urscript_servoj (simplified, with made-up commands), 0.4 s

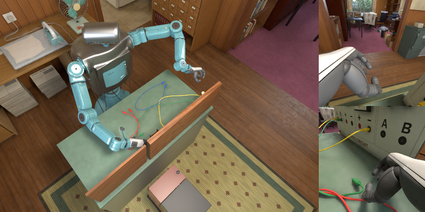R joints 63 23 -28 56 80 -73 -13, 639 -160 27, -29 52 -80, 87 50 1, 14, tips 17 26 107, 17 68 108, 6 43 74. L joints 125 58 -125 106 -139 83 -14, 625 442 160, 70 6 -71, 7 -100 -1, 14, tips 17 -26 107, 17 -68 108, 6 -43 75. Torso joints 203. Base. Camera 1050 -445 1294, -35 37 -86, 68 74 4
right: servoj([1.1012, 0.4057, -0.4915, 0.9846, 1.4029, -1.2726, -0.2280])
right: rq_move(217)
right: set_thumb([0.017, 0.026, 0.107])
right: set_index([0.017, 0.068, 0.108])
right: set_middle([0.006, 0.043, 0.074])
left: servoj([2.1763, 1.0192, -2.1756, 1.8457, -2.4280, 1.4550, -0.2522])
left: rq_move(217)
left: set_thumb([0.017, -0.026, 0.107])
left: set_index([0.017, -0.068, 0.108])
left: set_middle([0.006, -0.043, 0.075])
set_torso([0.203])
set_base([0.000, 0.000, 0.0000])

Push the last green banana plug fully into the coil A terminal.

right: servoj([0.9458, 0.4278, -0.5071, 1.2364, 1.2878, -1.1345, 0.0095])
left: rq_move(216)
left: set_middle([0.006, -0.044, 0.074])
set_base([0.000, 0.000, -0.0001])
